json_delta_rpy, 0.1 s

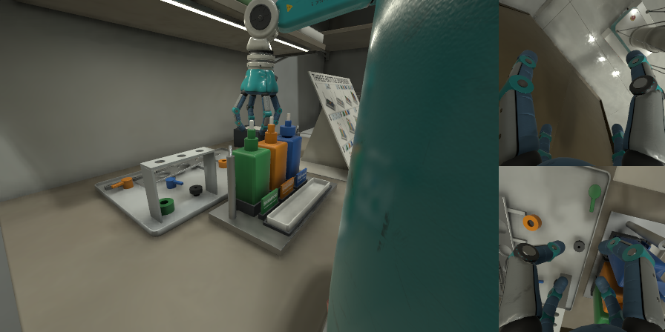R 360 -519 138, 6 -1 -100, -76 64 -5, 58, tips 0 -36 123, 36 0 123, 0 36 123, -36 0 123. L 358 397 278, 0 0 -100, 0 -100 0, 126, tips 0 73 123, 73 0 123, 0 -73 123, -73 0 123. Base. Head -60 20. Camera 123 -80 220, 47 -81 -35, -86 -51 0

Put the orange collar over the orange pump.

{"right": {"position": {"x": 19.0, "y": -2.7, "z": -10.6}, "rotation": {"roll": -0.2, "pitch": 0.3, "yaw": 6.6}, "grip": 0.47}}
